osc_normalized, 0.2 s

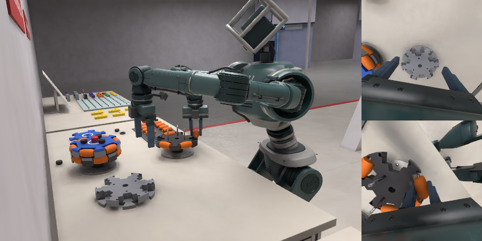R 302 -88 88, -1 0 -100, -97 25 0, 28. L 542 189 174, 1 -1 -100, -27 96 -1, 110. Base. Camera 587 1139 480, -17 -95 -26, -98 19 -4

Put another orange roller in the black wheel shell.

[0.009, -0.003, -0.041, 0.000, 0.000, 0.000, 0.98, 0.000, 0.000, 0.000, 0.000, 0.000, 0.000, -1.00, 0.000, 0.000, 0.000]
